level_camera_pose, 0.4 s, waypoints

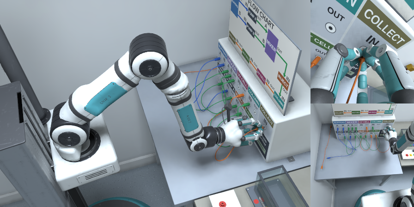R 278 1006 800, 94 21 28, 21 30 -93, 7, tips 0 -12 144, 11 -4 143, 7 9 143, -6 9 143, -11 -4 143. Camera 1170, -7 72 69, 99 10 0
R569751450594521528521530407007t500500500i500500500m500500500r500500500l500500500

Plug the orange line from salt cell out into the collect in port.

R570752450594520528521530407022t500525480i467511469m479472468r519472470l533512469
